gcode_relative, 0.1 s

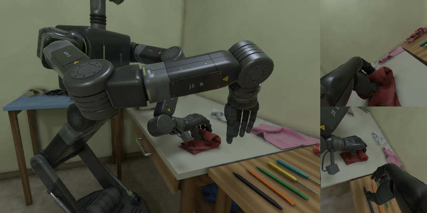R 573 -161 938, 0 0 -100, 8 100 0, 37, tips 15 21 124, 21 73 125, 4 73 125, -12 73 122, -28 75 109. L 489 31 845, 41 55 -73, -44 -58 -69, 16, tips 15 -30 124, 21 -61 126, 4 -62 126, -13 -57 122, -29 -58 110. Base. Camera 553 -667 1139, -34 90 -26, 93 36 4

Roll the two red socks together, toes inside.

T1 G91 G1 X0.1 Y0.4 Z0.0 A0.0 B0.0 C0.0 S37.1
T2 G91 G1 X-0.5 Y-0.9 Z0.7 A-2.1 B1.1 C-0.2 S54.5
T2 M100 (thumb) 0.0 4.9 -1.2
T2 M100 (index) 0.0 -5.1 -0.5
T2 M100 (middle) 0.0 -5.5 -0.7
T2 M100 (ring) 0.7 -5.2 -0.7
T2 M100 (little) 1.4 -8.9 -2.1
